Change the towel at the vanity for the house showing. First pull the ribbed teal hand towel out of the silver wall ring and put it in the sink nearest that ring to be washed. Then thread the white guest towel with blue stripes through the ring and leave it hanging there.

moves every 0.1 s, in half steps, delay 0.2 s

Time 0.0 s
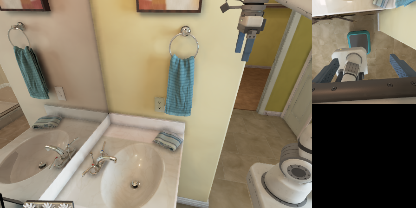C530 R577539407500600500522500598110e641527359

hold
R495500505502504502500
R486502514505510505500
R474504527511518507500
R465506536517526510500
R460506541519530510500
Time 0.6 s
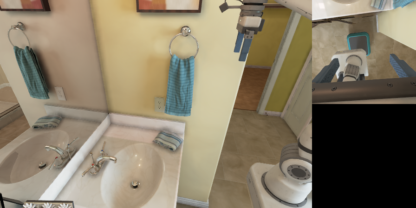C530 R575539410497600504528497596110e640527359

R460506541521530513497
R462506542521530513500
R465506540521532513500
R465506538519532512500
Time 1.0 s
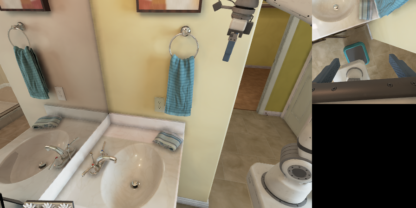C530 R567540418491598519548488587107e639527360

R465506540519530512500
R465504540521530513500
R467504538521530513500
R467504536521530513500
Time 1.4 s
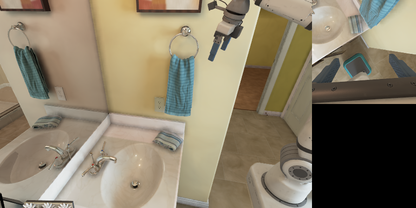C530 R560541426489593534568482571107e637527362

R469504538521530513497
R467502538521530513500
R469504536519530512500
R469504536519530512500
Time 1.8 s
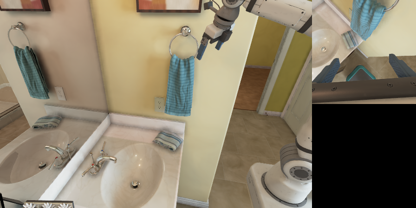C530 R553542434490586549583480552107e634527364

R469504538521532513500
R469504538521532513500
R467502536521530513500
R469502536521530513500
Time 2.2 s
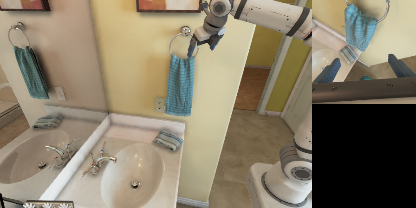C530 R547543441495578562594482530104e628528366

R469502538521530513497
R469504538519530512500
R467504538519530512500
R469504538521530513500
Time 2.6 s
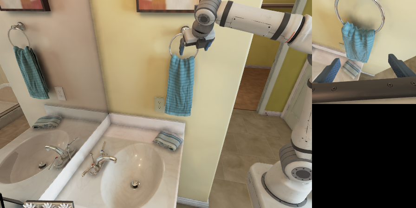C530 R540544449503569572599488507101e620529370

R469504538521530513500
R471504535517526510500
R476502527513520508500
R486500516507512505500
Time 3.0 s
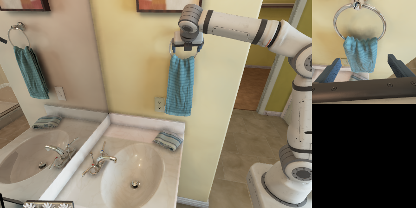C530 R533545457514559579599498484101e609532374

R497498506504506502500
hold
hold
R500502502500500500493
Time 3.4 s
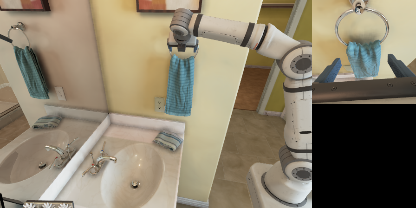C530 R532544459517557580598500479101e605533376

R502506512
R505512525500500500483
R509520541
R511528554500500500488
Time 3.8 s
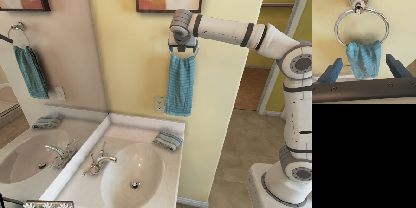C530 R533546461517557580598500479085e605533377

R510530560
R510530562500500500489
R510530560
R511530558500498500496
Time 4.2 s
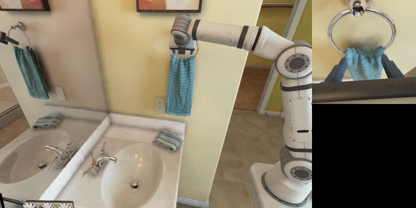C530 R535552474517557580598500479064e604534381

R510528550
R509526541500500500500
R506524531
R505520523
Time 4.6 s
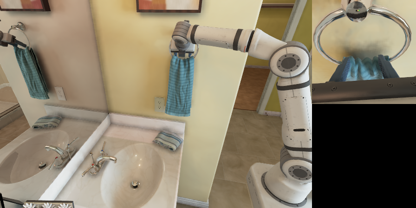C530 R536557483516557580598500480060e603535385

R502512514
R501504506
hold
R500502502500500500490
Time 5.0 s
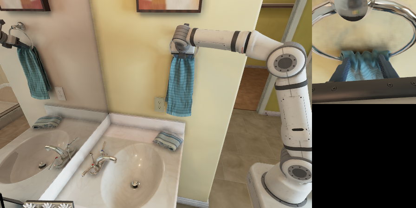C530 R537559486517557580598500480060e603536386

R500502502500500500490
R500502502500500500490
R500502502498500500490
R500502500500500500492
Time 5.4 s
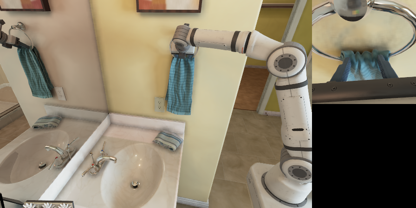C530 R537560486516557580598500480050e603536386

R500500500500500500500
hold
hold
R502502502500500500490
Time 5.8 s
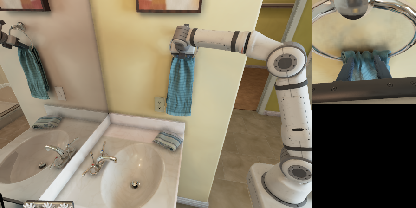C530 R537560486516557580598500480043e603536386

R502502500500500500490
R500504500500500500490
R500504500500500500490
R500506502500500500490
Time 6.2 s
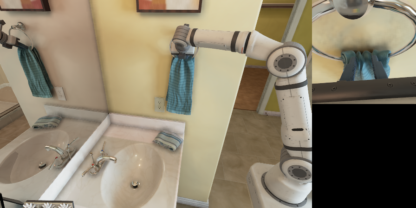C530 R537560486516557580598500480024e603536386

R502508502500500500490
R502508502500500500493
R502508502500500500493
hold
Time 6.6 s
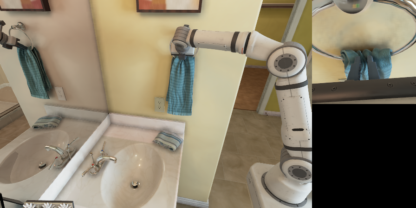C530 R537561486516557581598501480006e603536386

hold
hold
hold
R502504502498500498490
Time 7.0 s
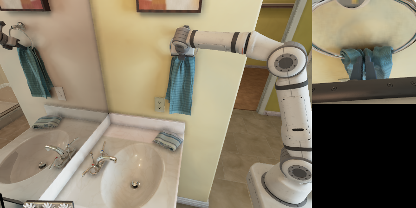C530 R537561486516557581598501480005e603536386

hold
hold
hold
hold
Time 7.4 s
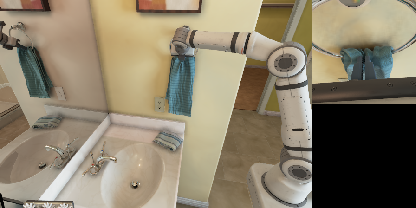C530 R537562486516557580598500480004e603536386

hold
hold
R499494490
R497484475
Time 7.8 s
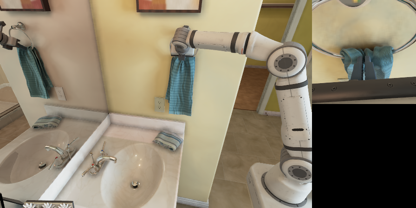C530 R537562486516557580598500480004e603536386

R493474457
R489466444
R479466431500496500500
R470474419498492500500
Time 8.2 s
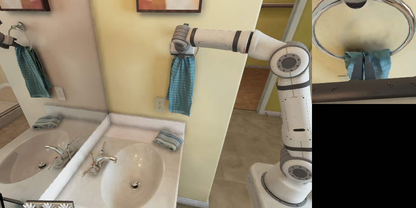C530 R536557478516557580598500480003e604535382

R457484408496486501500
R448490401494482501500
R443496398494478499500
R439502397492476499500
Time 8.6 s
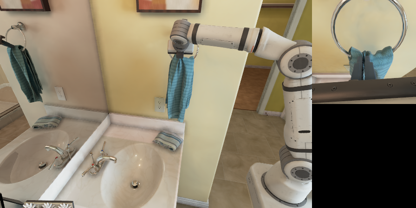C530 R528553461510559580599500488003e605533376

R435506397490474499500
R432510398488474498500
R430514402488474498500
R426518404486472498500
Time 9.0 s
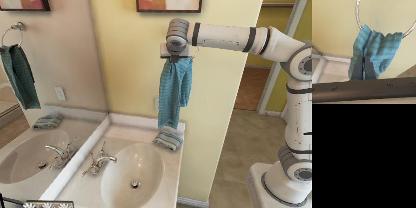C530 R515554440497564577600499505003e605533371

R425520406486470496500
R425520406486470496500
R425520406484472496500
R426520404484472496500
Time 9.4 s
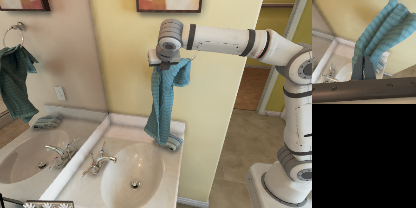C530 R500558421485570569597498524003e599534368

R425522406484470496500
R427526406486470496500
R430538414485468494500
R437554425483466492500
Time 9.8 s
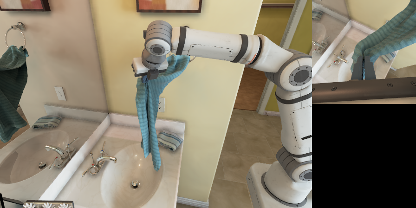C530 R485563402475578558591498542003e590538364

R450574447481464490500
R466588469483466488500
R483602494483466488500
R493610511484468486500
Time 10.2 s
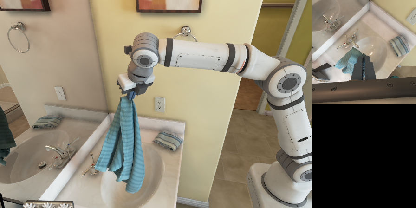C530 R474577390469585542578498562003e584542364

R499614520486468484500
R501614522486468484500
R501614520488470484500
R503610521488470484500
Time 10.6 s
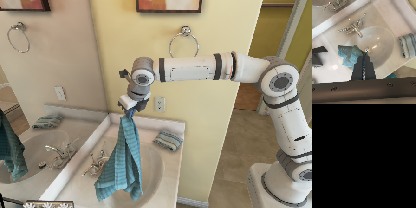C530 R473600393471592526562498578003e582543368

R505608521490470485500
R505606523494470485500
R505606523498470486500
R505604523500472486500
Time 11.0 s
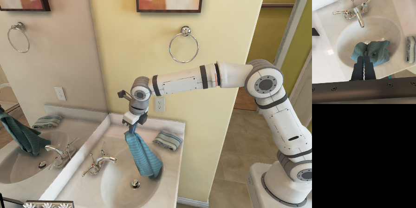C530 R473623397477596514545497589003e576548373

R507600523502472484500
R509600523504470484500
R509600525506470485500
R509600525506470487500
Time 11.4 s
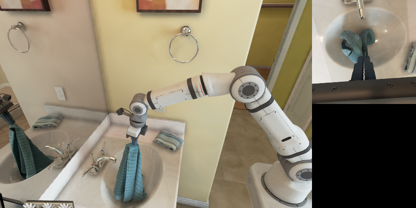C530 R474644402485598511525493596003e568555377

R509598525506470485500
R509598525506470485500
R509600525506470485500
R507594523508474487500
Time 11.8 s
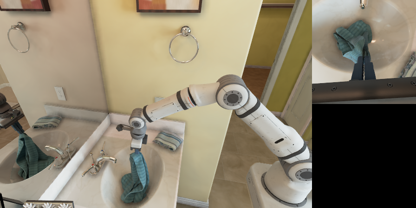C530 R476664407493599513504487599000e560564381

R506560515
hold
R502498500500500500500
hold
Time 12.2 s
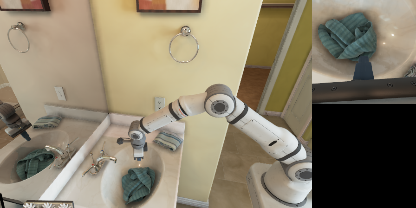C530 R477678411497599516491484598000e555571382

R498500500
hold
hold
hold
